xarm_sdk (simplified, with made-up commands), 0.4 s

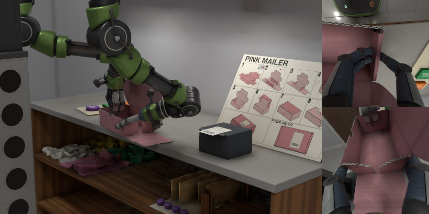R 352 -83 35, 11 85 -51, 98 -18 -9, 125, tips 0 -71 146, 12 72 147, -12 71 146. L 385 94 51, 2 8 -100, 19 98 9, 7, tips 0 13 145, 12 -11 144, -12 -11 144. Base. Camera -735 -1424 476, 65 73 -21, 75 -67 0
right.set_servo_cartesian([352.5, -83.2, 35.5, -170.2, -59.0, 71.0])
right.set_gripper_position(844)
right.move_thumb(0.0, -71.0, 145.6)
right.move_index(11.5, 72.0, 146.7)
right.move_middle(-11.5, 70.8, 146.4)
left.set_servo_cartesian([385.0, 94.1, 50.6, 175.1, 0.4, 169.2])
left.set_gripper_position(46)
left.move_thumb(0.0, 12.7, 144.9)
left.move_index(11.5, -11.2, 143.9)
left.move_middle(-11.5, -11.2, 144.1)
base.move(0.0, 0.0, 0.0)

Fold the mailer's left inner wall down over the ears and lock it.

right.set_servo_cartesian([353.6, -82.3, 35.4, -170.2, -58.9, 70.8])
right.set_gripper_position(743)
right.move_thumb(0.0, -68.5, 146.8)
right.move_index(11.5, 67.0, 147.7)
right.move_middle(-11.5, 70.2, 147.3)
left.set_servo_cartesian([384.7, 93.2, 44.4, 168.5, 0.1, 169.2])
left.set_gripper_position(0)
left.move_thumb(0.0, -10.5, 131.8)
left.move_index(11.5, -1.9, 141.7)
left.move_middle(-11.5, -0.9, 140.8)
